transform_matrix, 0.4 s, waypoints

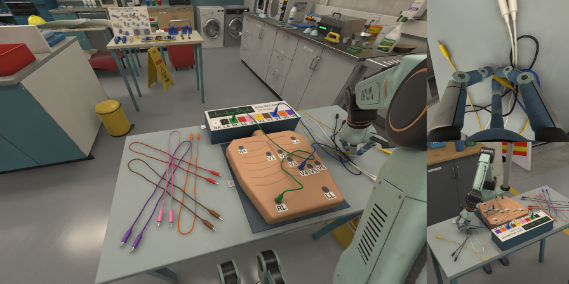R 340 -407 26, -16 -38 -91, 35 84 -41, 11, tips 0 -19 147, 9 -2 145, -13 4 147. Base. Head -13 46. Camera 80 192 484, 68 -16 -72, -22 -97 0
matrix: -0.924 0.347 -0.159 0.340 0.382 0.841 -0.382 -0.407 0.001 -0.414 -0.910 0.026; gripper: 0.011; thumb: 0.000 -0.019 0.147; index: 0.009 -0.002 0.145; middle: -0.013 0.004 0.147
base: 0.000 0.000 0.000
head: -0.225 0.799

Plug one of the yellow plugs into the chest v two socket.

matrix: -0.968 0.230 -0.101 0.332 0.251 0.880 -0.403 -0.458 -0.003 -0.415 -0.910 0.024; gripper: 0.000; index: -0.008 -0.001 0.137; middle: 0.005 -0.002 0.137
head: -0.223 0.799
